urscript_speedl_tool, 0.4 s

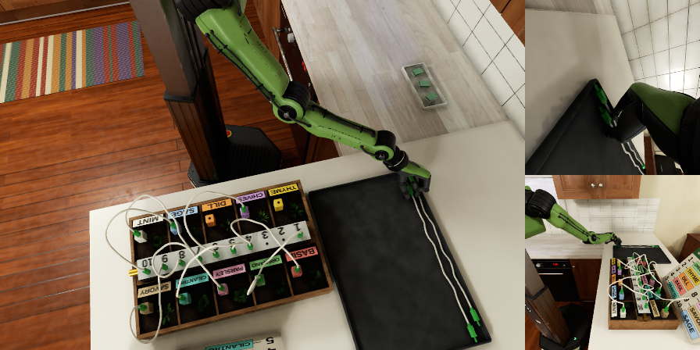R 445 1001 406, 13 81 -57, 98 -4 17, 5, tips 13 32 124, 15 61 126, 6 44 75, -10 40 66. Base. Camera 1934, -2 90 43, 100 2 0

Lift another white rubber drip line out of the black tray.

speedl(in_tool([-0.005, -0.001, -0.005, 0.00, 0.00, 0.00]), a=5)
rq_move(255)
set_thumb([-0.001, 0.017, -0.001])
set_index([0.002, -0.021, 0.001])
set_middle([0.000, 0.000, 0.000])
set_ring([0.000, 0.000, 0.000])
set_base([0.000, 0.000, 0.000])
